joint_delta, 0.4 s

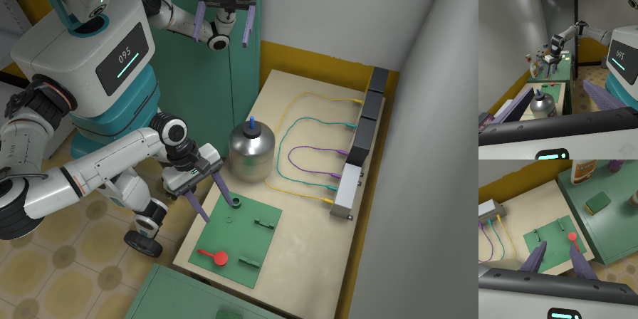R joints 115 48 -109 116 -99 80 101, 501 -229 165, 39 -12 -91, -52 -84 -11, 60. L joints 32 34 22 127 -66 99 -14, 346 165 346, 19 -93 -31, -98 -20 0, 128. Torso joints 382. Base. Camera 709 -528 927, -23 50 -83, 92 38 -3

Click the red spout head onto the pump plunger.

R448608447561359400335500
